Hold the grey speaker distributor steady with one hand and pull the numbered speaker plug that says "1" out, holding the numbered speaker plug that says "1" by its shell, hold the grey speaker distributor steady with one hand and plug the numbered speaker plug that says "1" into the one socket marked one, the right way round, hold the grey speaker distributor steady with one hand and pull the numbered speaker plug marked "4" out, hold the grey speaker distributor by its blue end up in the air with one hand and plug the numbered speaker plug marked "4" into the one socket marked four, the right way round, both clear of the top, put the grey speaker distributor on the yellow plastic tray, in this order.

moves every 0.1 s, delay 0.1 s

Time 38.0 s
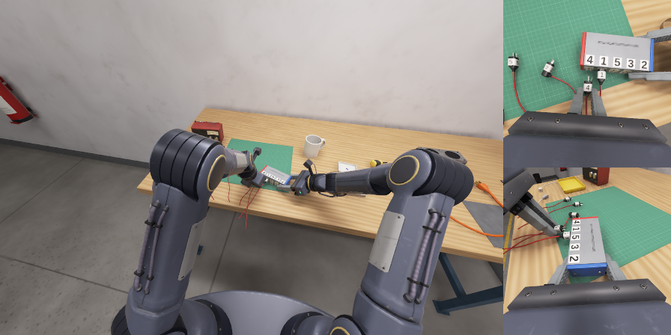C545 R532656382430553548556499583061e579564305 L504655379525590537582500443014e474550300

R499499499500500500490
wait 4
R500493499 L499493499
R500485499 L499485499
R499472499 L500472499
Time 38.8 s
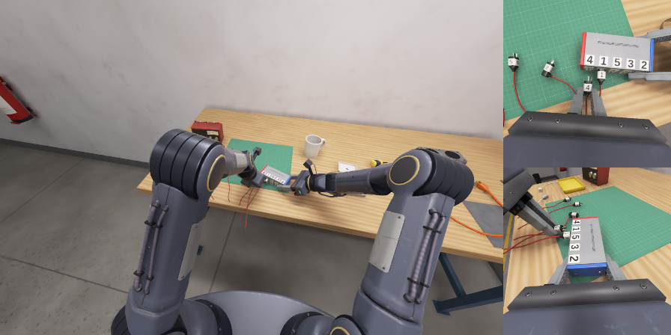C545 R532656382430553548556500583061e578563304 L504654379525590536582500443014e474549300

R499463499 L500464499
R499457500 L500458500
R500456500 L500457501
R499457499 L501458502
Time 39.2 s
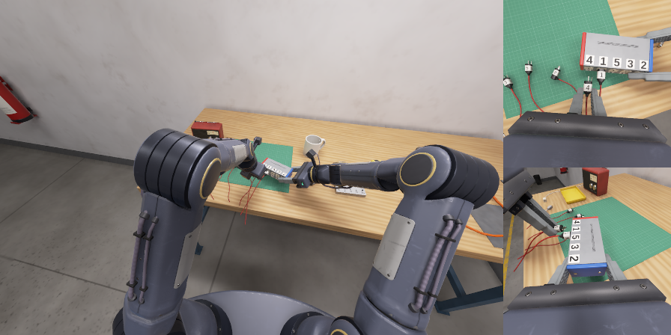C545 R532644382430553548557499582061e576556298 L504642379525590537582500443014e473545293

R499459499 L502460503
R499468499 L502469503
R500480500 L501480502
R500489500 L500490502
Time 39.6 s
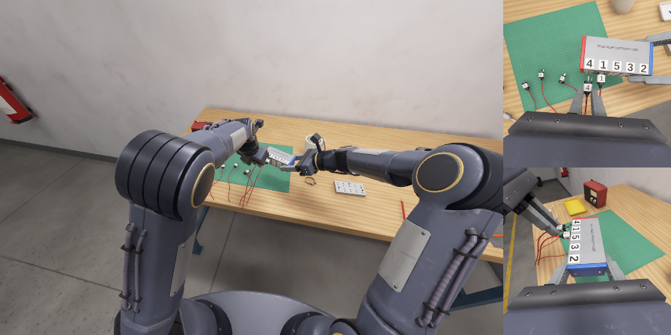C545 R532626382431554548556499583061e574549290 L505624380525590536582500443014e472542288

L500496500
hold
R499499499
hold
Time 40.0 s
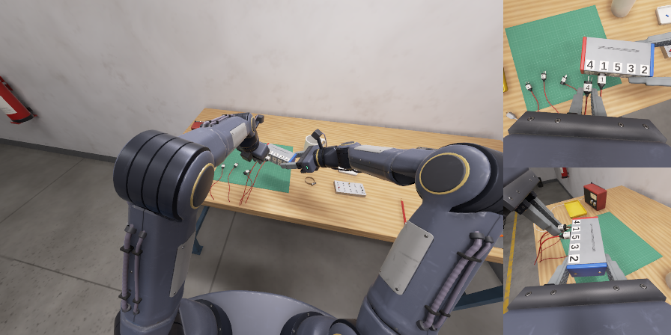C545 R532624382430553548556499583061e573548289 L505622381525590536582500443014e472542288

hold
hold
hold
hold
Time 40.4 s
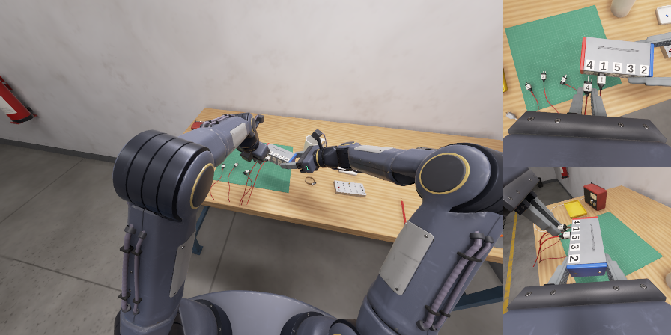C545 R532624382430553548556499583061e573548289 L505622381525590536582500443014e472542288

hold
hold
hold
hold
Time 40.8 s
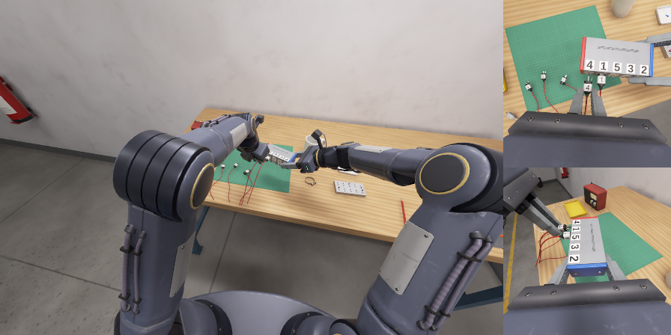C545 R532624382430553548556499583061e573548289 L505622381525590536582500443014e472542288

hold
hold
hold
L500499499498500501500
L500499499496500503500
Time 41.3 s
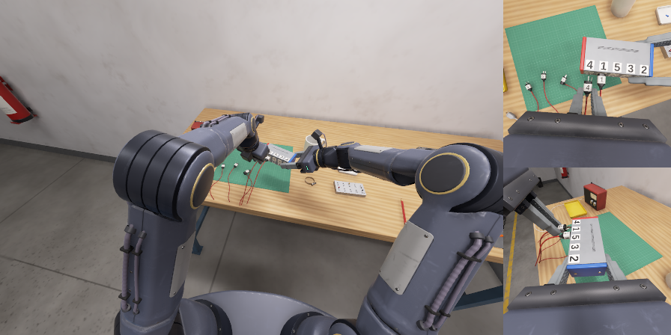C545 R532624382430553548556499583061e573548289 L505622381525590536582500443014e472542288

L500499500493500504500
L500500500492500505500
L499500500493501505500
L499499499495501504500
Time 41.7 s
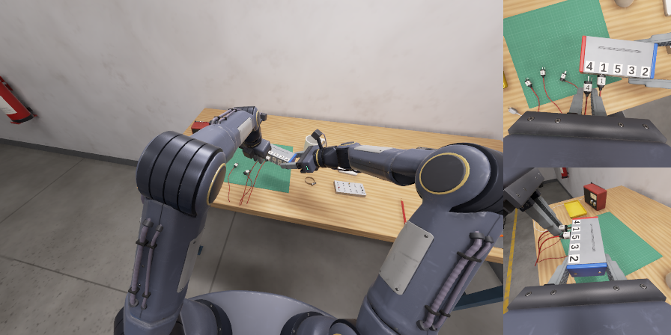C545 R532624382430553548556499583061e573548289 L505622381519594527582500443014e475545291

hold
L499499499499500500500
hold
hold
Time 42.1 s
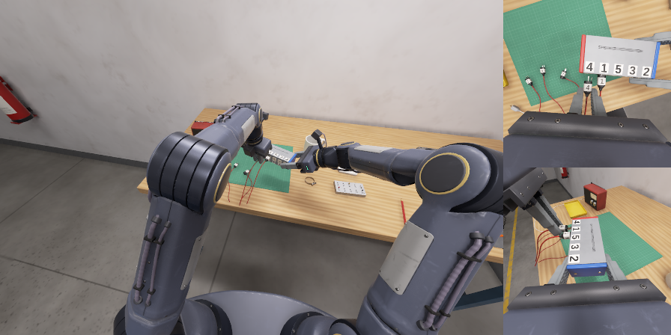C545 R532624382430553548556499583061e573548289 L505622381517596523582500442014e477547293

hold
L500499499
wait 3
L500499500500501500500
L500499501501502500500
L501499502
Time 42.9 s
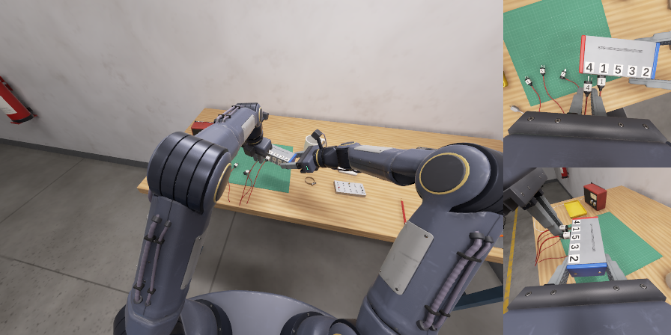C545 R532624382430553548556499583061e573548289 L505622381517596523581499442014e477547293

L501499502
L501499502
L501500501
R498499497500498500500 L501500501
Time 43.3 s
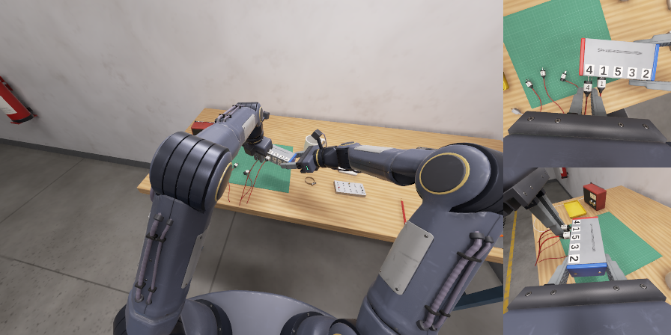C545 R532624383431553548557499582061e573548289 L506622382517596524581500441014e477547294

R498499496500497500500 L501499501
L501499501
hold
R497498497
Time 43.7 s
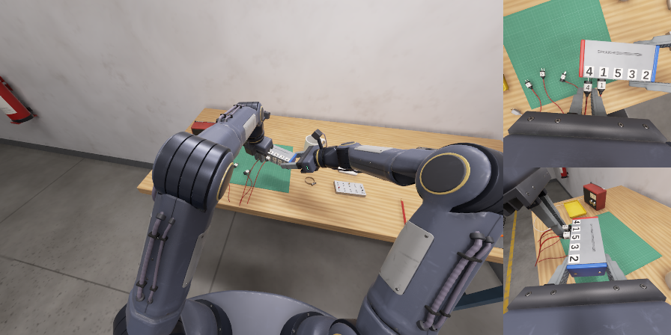C545 R532624382431554548557499582061e573548289 L506622383517596523581500441014e478548295

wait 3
R496499495500496501500 L501499502
R494499493500494501500 L502499504
R493499492500492501500 L503499506502500499500
R492498492500491501500 L503498506
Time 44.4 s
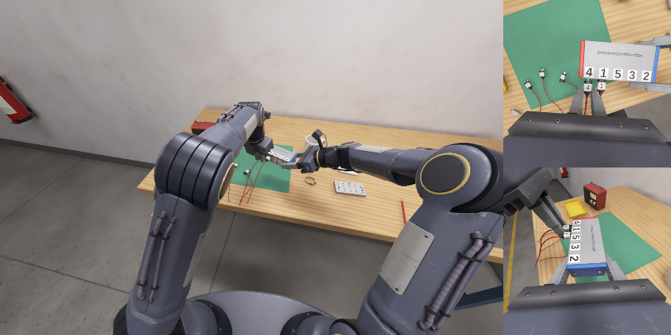C545 R532624382431554548557499583061e573548289 L507622383517596523581500441014e478548295

R492498492 L503498505
hold
R492499492
R492499493
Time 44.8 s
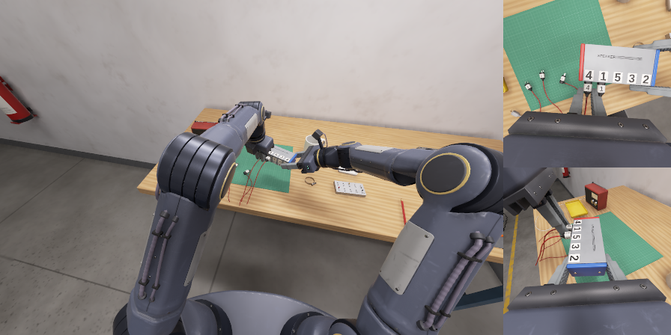C545 R532624382430554547556499583061e574548289 L507622384517596523581500441014e478549296

R494499495500495501500 L500498502
R496499498500498501500 L499498501501500500500
R498499500500500500500 L499498499
R500499502501502500500 L499499498
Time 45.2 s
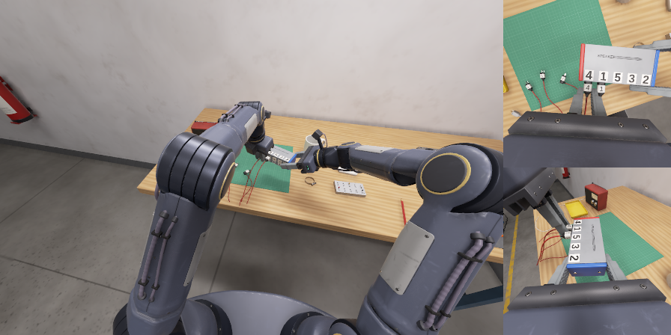C545 R532624382430553547556500583061e574548289 L507622384517596523581500441014e478549296

R500499502501502500500
R501499501
hold
hold
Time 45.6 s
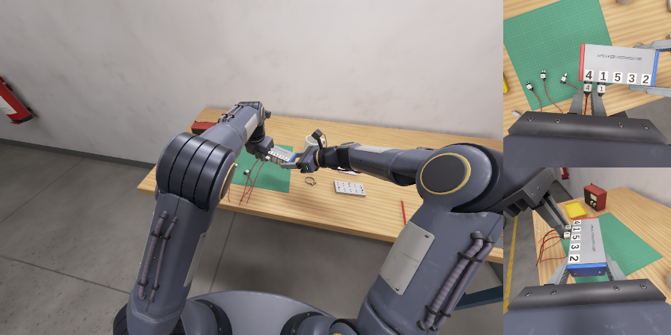C545 R532624382430553548556500583061e574548289 L507622384517595524581500441014e478548295

L499499498499500500510
L499499498499500500504
hold
hold
hold
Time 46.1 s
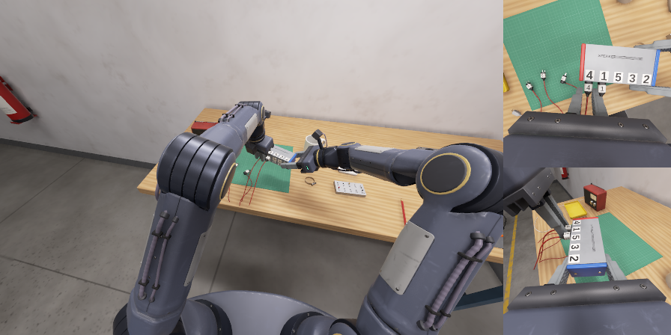C545 R532624382430553548557500583061e574548289 L507622384517596524581500441018e478549296

hold
hold
hold
hold
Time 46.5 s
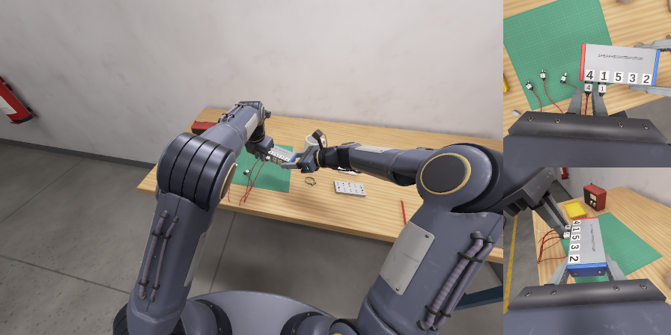C545 R532624382430553548557500582061e574548289 L507622384517596524581500441017e478549296

hold
hold
hold
hold
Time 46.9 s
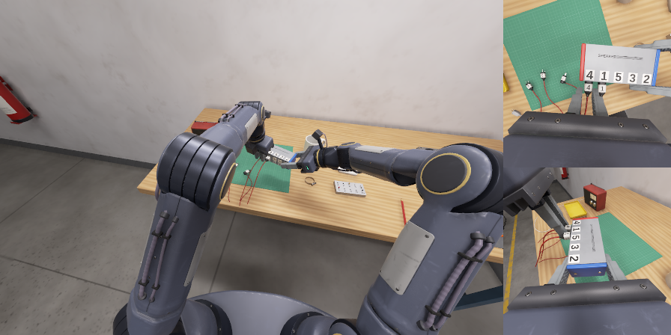C545 R532624382430553548557500582061e574548289 L507622384517596524581500441017e478549296

hold
hold
hold
hold
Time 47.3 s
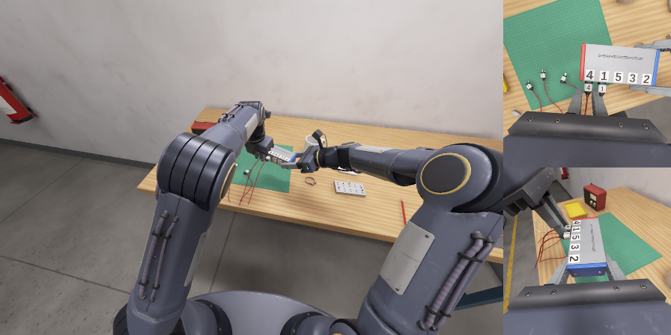C545 R532624382430553548557500582061e574548289 L507622384517596524581500441017e478549296

hold
hold
hold
hold
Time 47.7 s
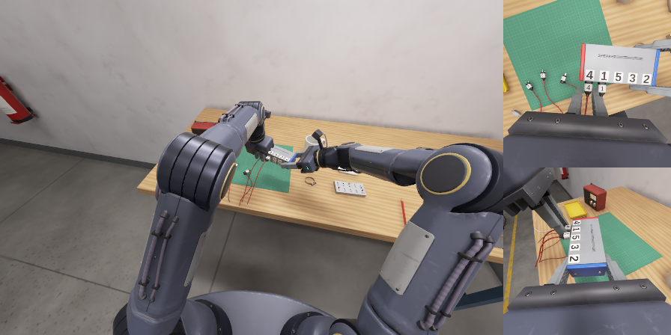C545 R532624382430553548557500582061e574548289 L507622384517596524581500441017e478549296

hold
hold
L499499497
L497499496
L495499494
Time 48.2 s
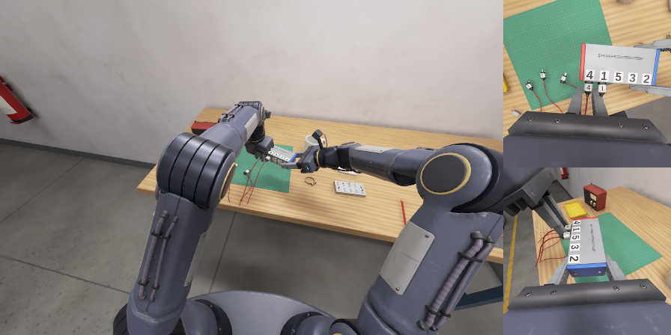C545 R532624382430553548556500583061e574548289 L507622384517596524581500441017e478549295

L492498491
R501500501 L489496488
R499504498 L489493491
R499511498500499500500 L490490495
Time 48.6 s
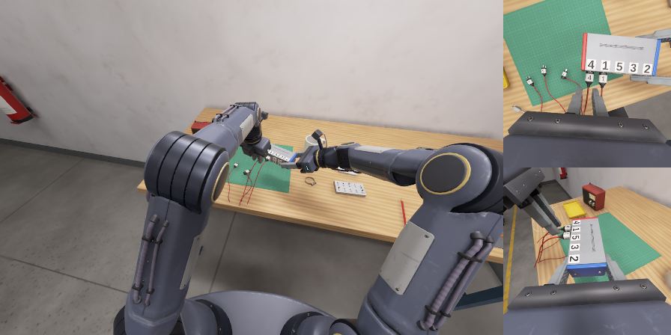C545 R532624383431553549558499582061e574548289 L504621381517596523581500441018e476546293

R499522498500498500500 L494493498500503502500
R499530498501497501500 L497497499499506504500
R499536497501497501500 L499501499499509507500
R500538497501496501500 L499501498498511508500
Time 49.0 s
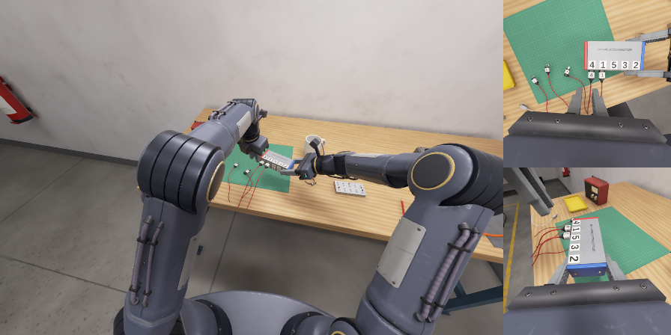C545 R532635382429553547555499584061e575552293 L502619380515596522577502437018e475545292

R499539497500496501500 L500501497498513509500
R500537497500497500500 L499501498498513509500
R499529497501498500500 L500501498498513509500
R499520497e501514512 L499501498498513509500
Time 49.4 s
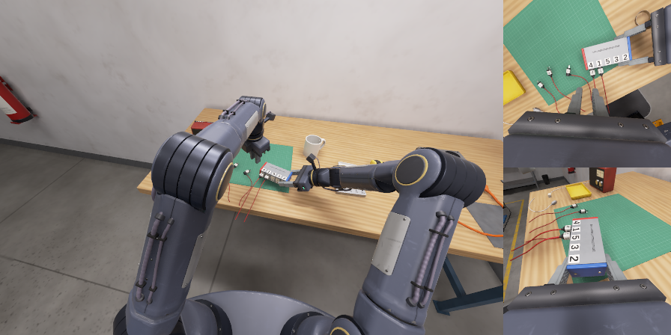C545 R532649381427552544551500586061e579561302 L502620380507598518565509425018e477548294

R500512498500499501500 L499500498498513509500
R499507499500499500514 L498500499498513510500
L499501499499513510500
R499500499 L499501499498513509500
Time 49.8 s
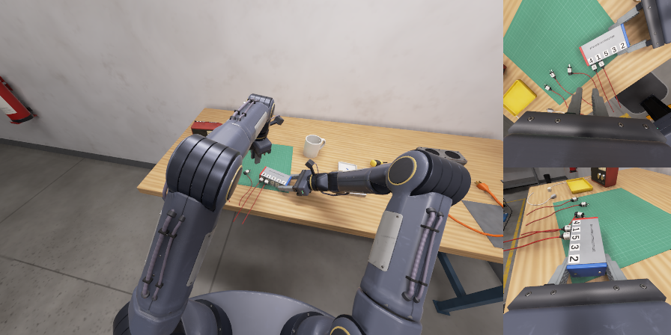C545 R532656381426552543550499587061e579565306 L502620379495599514546515412018e481550296

L499500499498513509500
L498500499498513509500
L499501499498513509500
R500499499 L499500499498513509500
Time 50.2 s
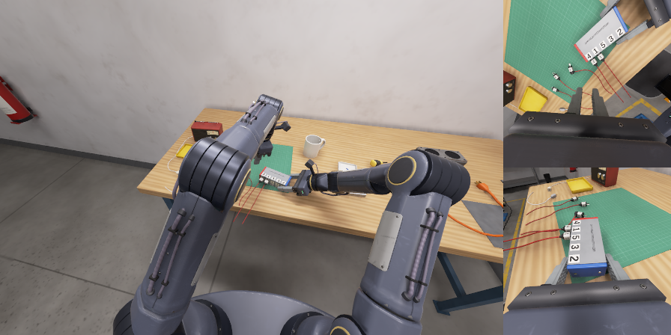C545 R532656381426552543549499587074e579565306 L501621379484598514526517405018e484553298

R505498496 L500500499498513509500
R512495491 L500501499499513509500
R520487483 L503503500499513509500
R525479475 L506505499498513509540
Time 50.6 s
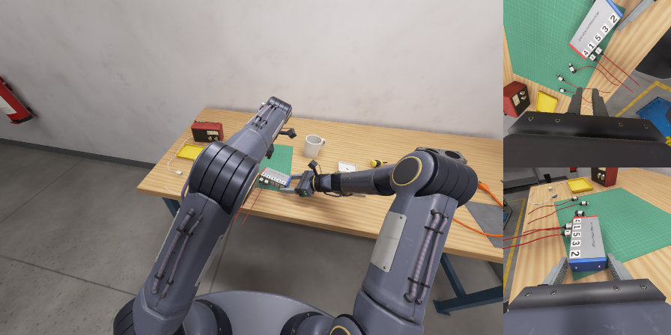C545 R535655379426552543550499587075e580564304 L502621380474595515505517402018e487555298

R528473470499501500500 L510508500498513509540
R529471468 L514511500498513509540
R529470468 L518515501498513509540
R529470468 L522518501499513509540
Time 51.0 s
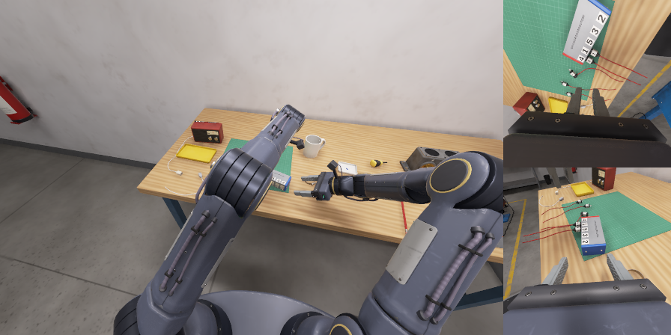C545 R547644366427552543551500586075e584555292 L507625380465592518484513402027e493559299

R529469467 L527521501499513509540
R529469467 L530523501498513509532
R530469467 L531524501498512509500
R528469468499500499500 L529524502499512509500
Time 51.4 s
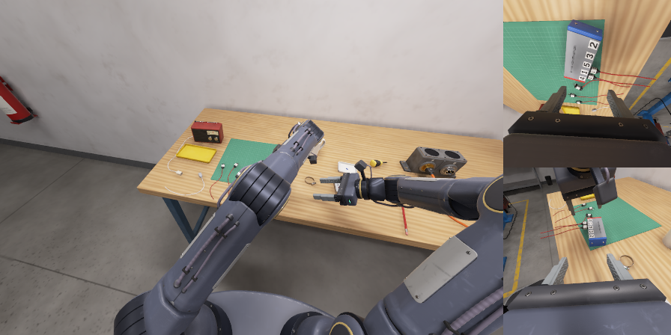C545 R560631353427552543551500586075e585546276 L519635381456587523464507407081e502569301

R525472471 L525520501499511507500
R521476475 L520516500499509506500
R514484483 L513510501499506504500
R509490489 L508507500
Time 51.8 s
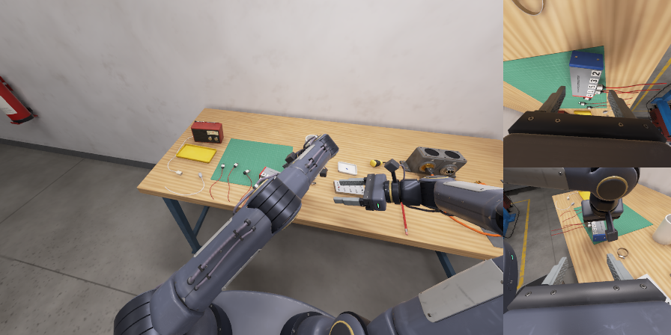C545 R570621342427553543551500586075e584541263 L529643382451582528451501413081e509582303

R503495495 L503502500500501500500
R500497498500500500500 L500500499500501500500
hold
L499499499
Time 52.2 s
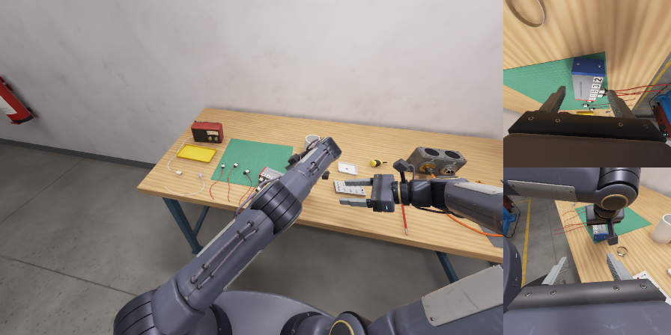C545 R572619340427553543551500586075e583541260 L531644382451582529449499414081e510586304

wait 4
L497502500
L495505502
L492509503
L489512504501499500500
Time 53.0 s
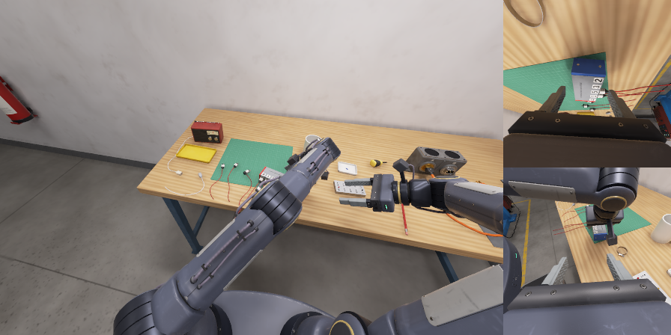C545 R572619340427553543551500586075e583541260 L530645382451582529449500414081e510586305

L489513505
L490512504
L492509503
L495505501
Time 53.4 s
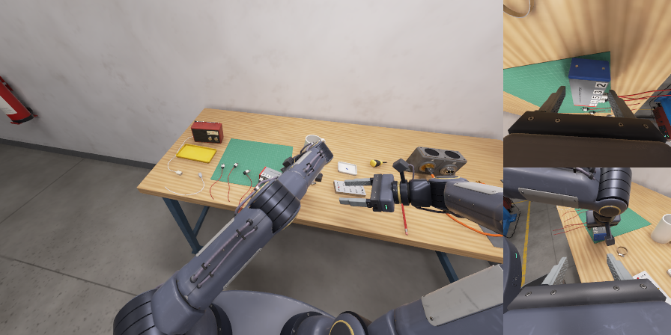C545 R572619340427553543551500586075e583541260 L526651385450582529450500414081e510586305

L497502500
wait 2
L499499499500500500460
L499499499500500500460
L499499499500500500460
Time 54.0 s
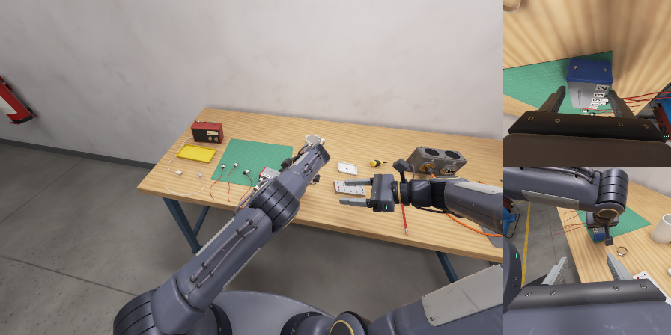C545 R572619340427553543551500586075e583541260 L525652385450582529450500414081e509587306

hold
L499499499500500500460
L499499499500500500460
L499499499500500500490
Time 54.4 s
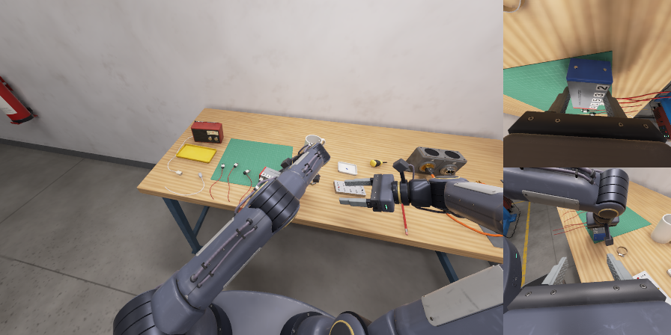C545 R572619340427553543551500586075e583541260 L525652385450582529450500414060e509587306

L499499499500500499490
L499499499500500499490
hold
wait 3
L498493500
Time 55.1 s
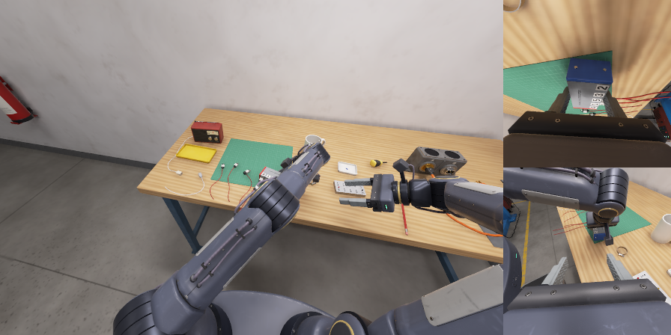C545 R572619340427553543551500586075e583541260 L525652385451582529450500414060e509586306

L496484500
L494470501
L492459502501499500500
L491452503
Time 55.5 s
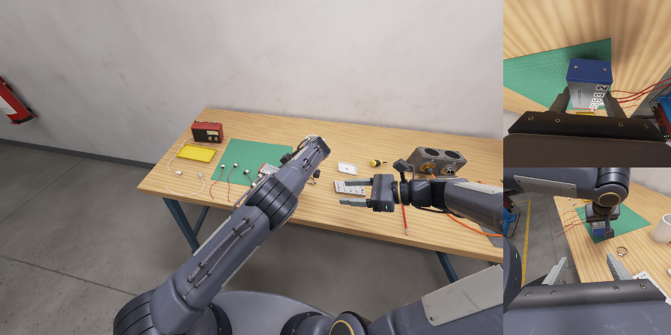C545 R572619340427553543551500586075e583541260 L524644386451582529450500414060e508583305

L490452503
L488453504
L485457504
L477466506501499500500
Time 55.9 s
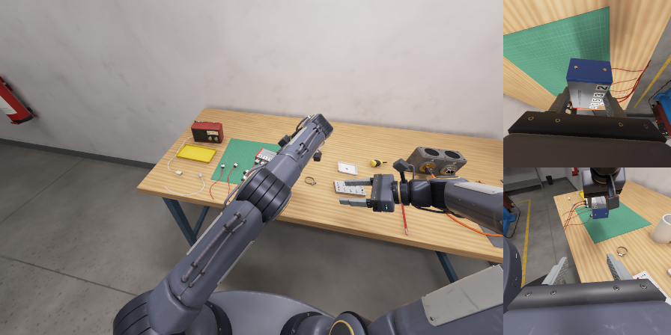C545 R572619340427553543551500586075e583541260 L519624388451582529450501413060e504577306

L469474508
L459486511501499500500
L452493512502498500500
L447498513502498499500
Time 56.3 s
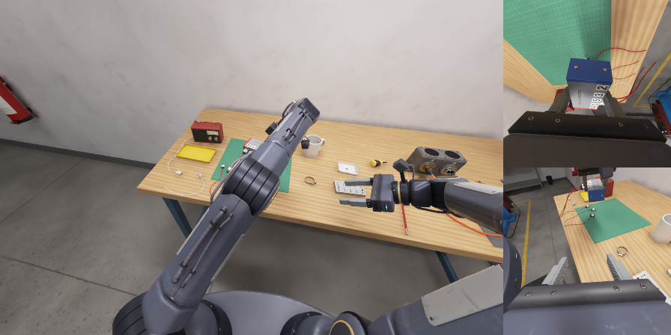C545 R572619340427553543551500586075e583541260 L505616392451582530451502413060e497570306

L447499513502498499500
L445499514502498499500
L446499514
L445499514502498499500
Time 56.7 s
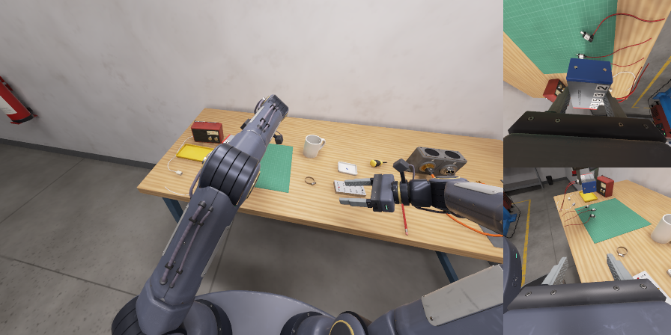C545 R572619340427553543551500586075e584541260 L483616398451582530454505411060e488562306

L446499514
L447499514502498500500
L446499514502498500500
L446500514502498499500
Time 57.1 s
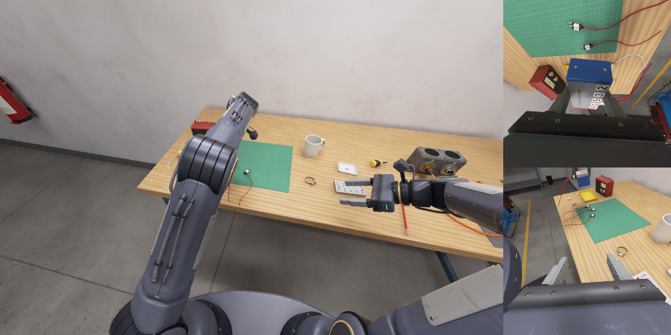C545 R572619340427553543551500586075e584541260 L464616404451582531456507410060e478559309

L447500514502499499500
L447500514502499499500
L451502514502498499500
L460507516
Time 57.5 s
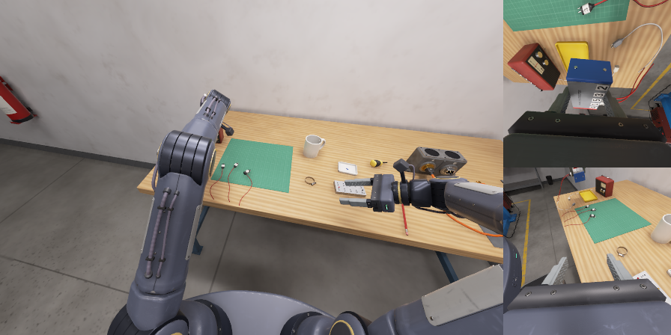C545 R572619340427553543551500586075e584541260 L442616410452582532458510410060e467559314

L470514517501499500500
L483522519
L494528520501500500500
L500532520
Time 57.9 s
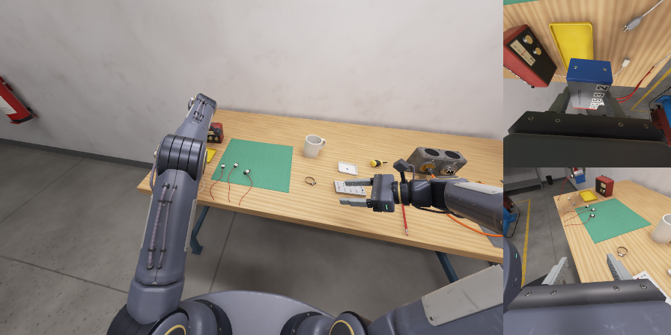C545 R572619340427553543551500586075e584541260 L428624419452582532460511409060e461566321

L502533521501500500500
L502532520
L502529518
L501521513
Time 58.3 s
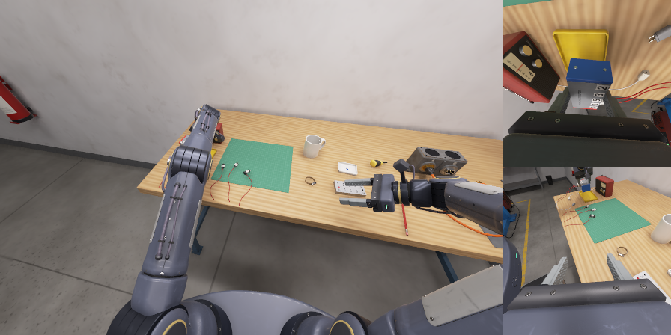C545 R572619340427553543551500586075e584541260 L429638428451581532460512409060e460580330

L500513508
L500504502
L500500500
hold
